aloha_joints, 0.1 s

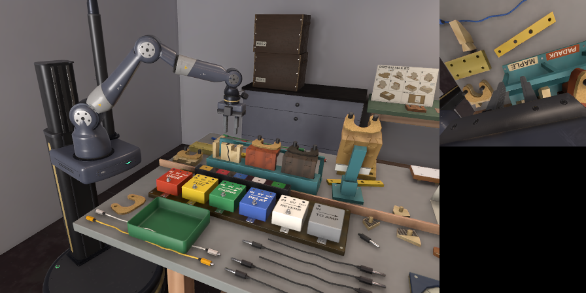R joints -43 51 53 0 77 120, 485 399 147, -1 0 -100, 97 23 -1, 34. Torso joints 528. Base. Camera 1209 -583 578, -58 72 -38, 78 63 1
[-0.751, 0.883, 0.920, 0.007, 1.344, 2.091, 0.31, 0.528, 0.000, 0.000, 0.000]

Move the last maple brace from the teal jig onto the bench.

[-0.669, 0.905, 0.854, 0.003, 1.388, 2.011, 0.31, 0.528, 0.000, 0.000, 0.000]
